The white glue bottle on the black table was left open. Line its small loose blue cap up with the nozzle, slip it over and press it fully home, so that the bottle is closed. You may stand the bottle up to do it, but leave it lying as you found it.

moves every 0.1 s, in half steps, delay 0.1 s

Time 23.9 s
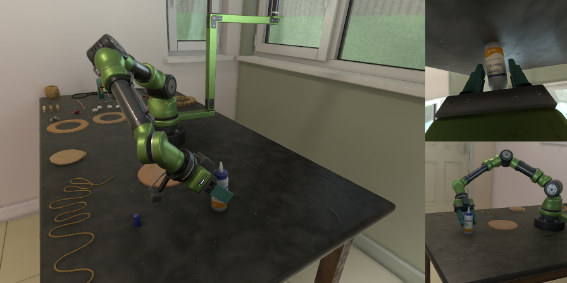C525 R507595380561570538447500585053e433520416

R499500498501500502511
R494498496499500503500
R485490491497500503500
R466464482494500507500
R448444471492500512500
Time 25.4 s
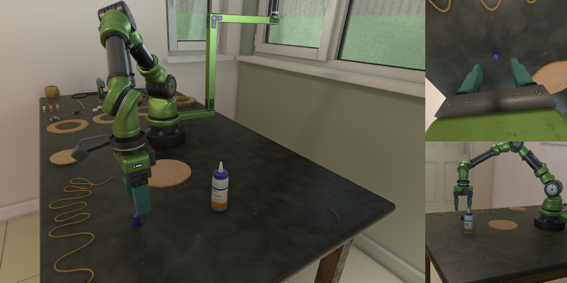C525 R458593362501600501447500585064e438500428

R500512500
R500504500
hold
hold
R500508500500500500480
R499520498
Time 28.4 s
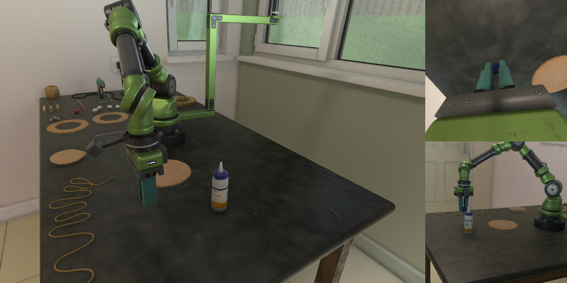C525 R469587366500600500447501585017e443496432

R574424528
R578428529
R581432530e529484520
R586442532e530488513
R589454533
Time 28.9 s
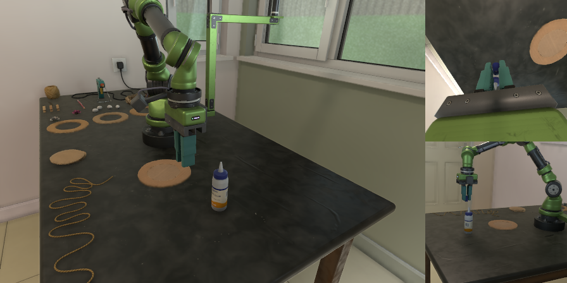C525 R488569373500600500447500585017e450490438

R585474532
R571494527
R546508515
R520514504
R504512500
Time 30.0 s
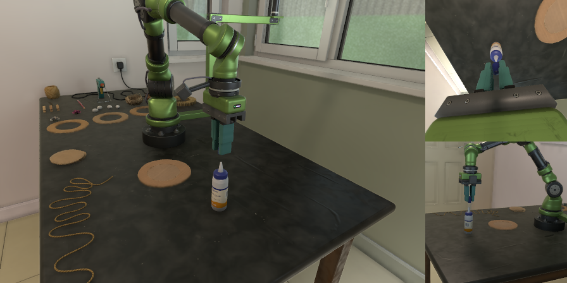C525 R505567379500600500447500585017e458490438

R500516500
R500526500
R501534502
R501532502
R500526500
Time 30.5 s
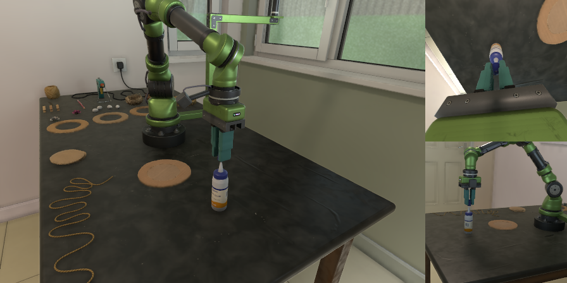C525 R505572380500600500447500585017e458491437

R500524500
R500524500
R500522500
R500522500
R499520503
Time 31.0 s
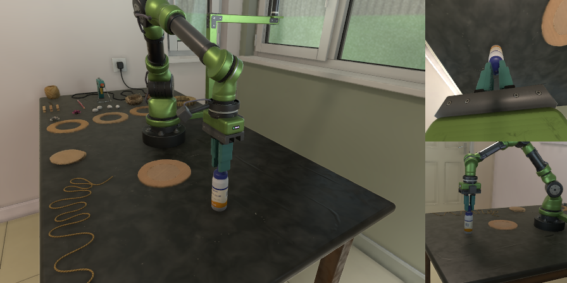C525 R506578379500600500447500585017e458493435

R499522503
R499524503
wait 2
R499520503
R499516503
R499506503
R500498500
R500494500
R499490498
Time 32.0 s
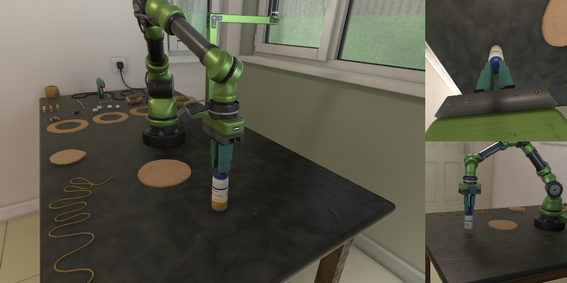C525 R506578379500600500447500585017e458493435

hold
hold
hold
R500502500
R500504500
R500506500
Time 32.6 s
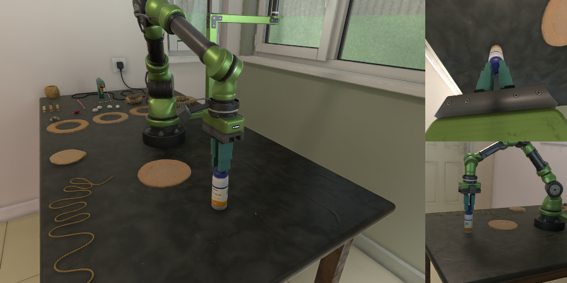C525 R505578379500600500447500585017e458492435

R500506500501500502529
hold
R500502500
hold
hold
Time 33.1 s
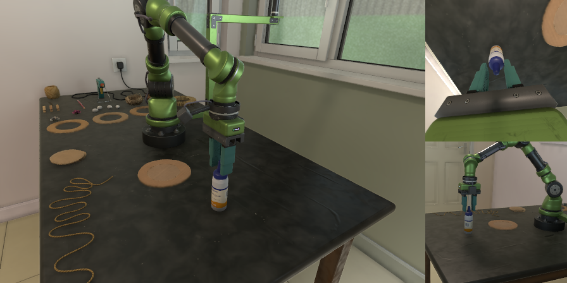C525 R505579379500600500447500585042e459493434

hold
R500500500499500498518
R501504502502500495500
R501510502508500488500
R503522501514500478500
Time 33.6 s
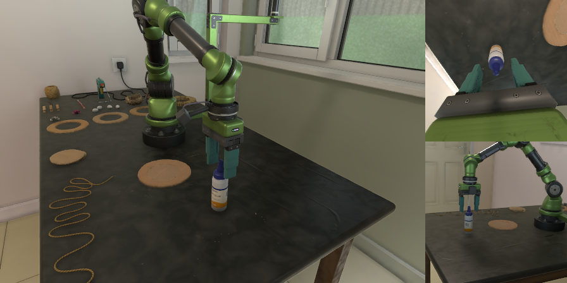C525 R506579380502600501447500585064e458493434

R504530500519500470500
R503536503523500463500
R503536503525500458500e434550455
R503534501527500457500
R503534501525500458500
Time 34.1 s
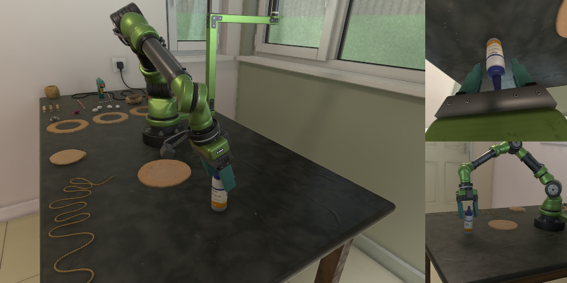C525 R506588380533592521447500585064e446501426

R503532503524500461500
R503528501521502464500
R500520500516500473500
R500512500511500484500
R500506500506500493500
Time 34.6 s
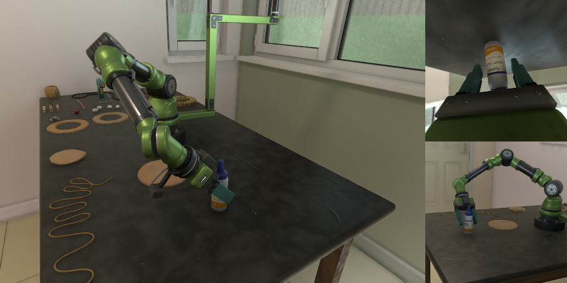C525 R507595380559572537447500585064e433518416

hold
hold
hold
R500500500498500501471
hold
R500500500500500500500
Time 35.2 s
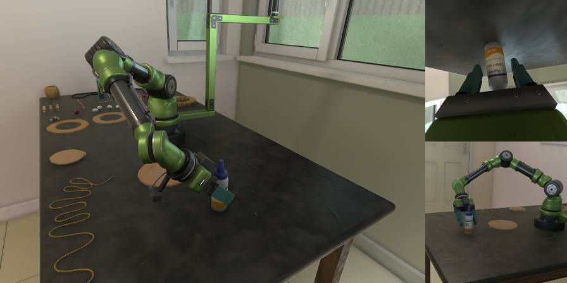C525 R507596380560571538447500585064e432521416

hold
hold
hold
R500498500499500503500
R500492500496500506495
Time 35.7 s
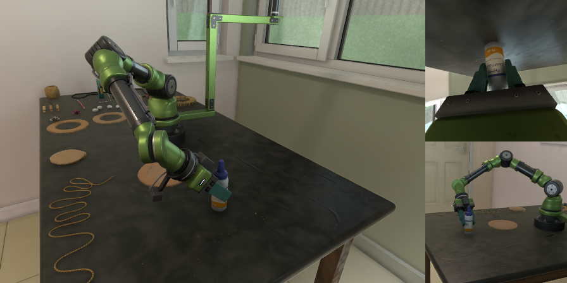C525 R507595380560571538447500585039e432521416

R500486500491500515500
R500482500482500528500
R500486500476500539500
R499492498472500545500
R497498499471500548500
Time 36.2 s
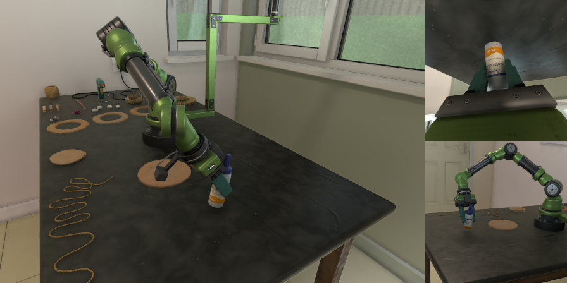C525 R507592380541587526447500585039e439510420

R497502499470500551500
R497504499470500551500
R499508498469500549500
R497512499469500549500
R499512498469500549500
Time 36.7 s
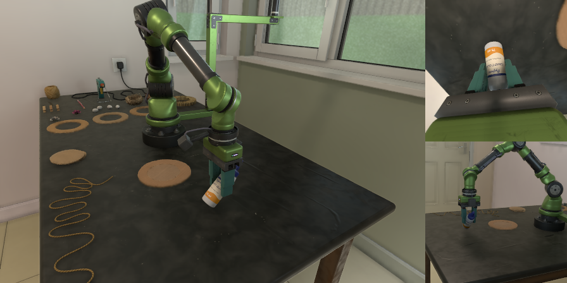C525 R506594380497600499447500585039e460498429

R499514498469500549500
R497520499470500551500
R497522499471500548500
R498522501472500545500
R500522500475500537500
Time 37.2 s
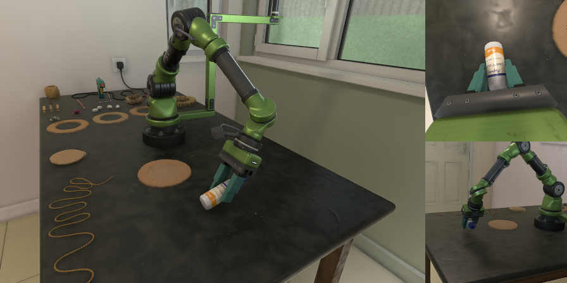C525 R505599379454584472448499585039e483501434

R500524500484500527500
R500522500491500515500
R500516500496500506500
R500510500499500503500e501510493
hold
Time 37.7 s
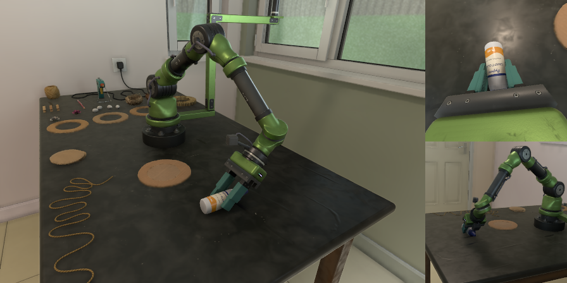C525 R505604379440571463448500585039e495509435

hold
R500500500500500500500
hold
hold
hold
R500500500500500500516
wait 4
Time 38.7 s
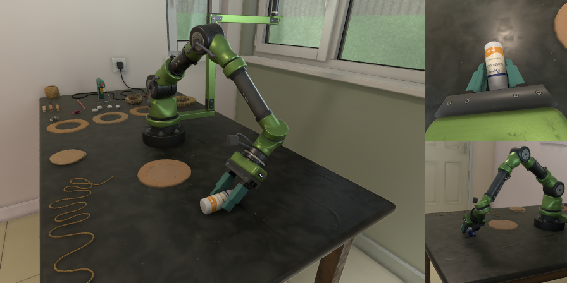C525 R506604379440571463448500585050e495510435

hold
R500500500500500500521
R503494503
R508486508
R518460512
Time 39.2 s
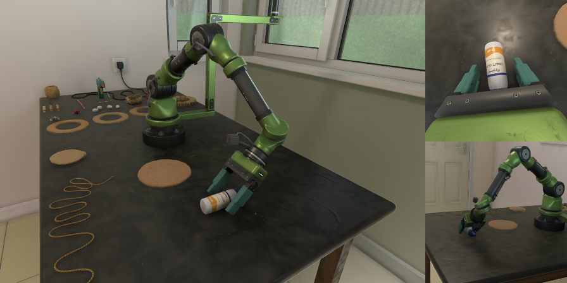C525 R506603380440571463448500585076e495509435

R527432516
R527414516
R520410511
R512430508
R506460504
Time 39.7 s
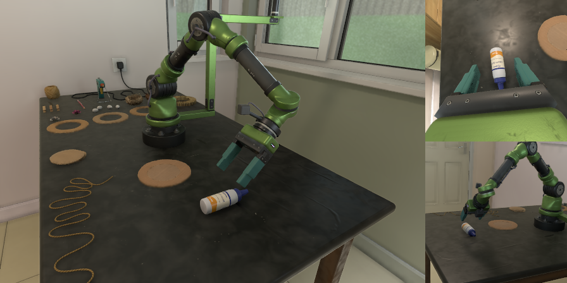C525 R512582383440571463448500585076e493500443

R503482501
hold
hold
hold
hold
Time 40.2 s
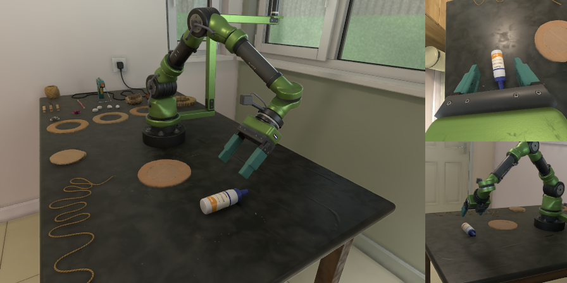C525 R512580383440571463448500585076e493499444

hold
hold
hold
hold
hold
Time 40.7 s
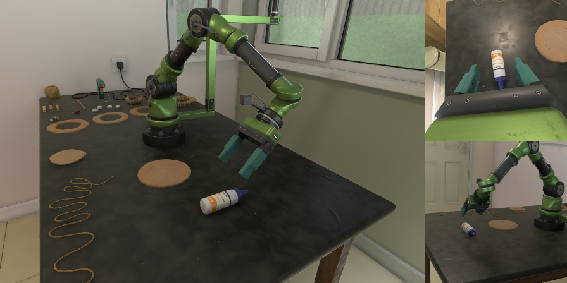C525 R512580383440571463448500585076e493499444

done
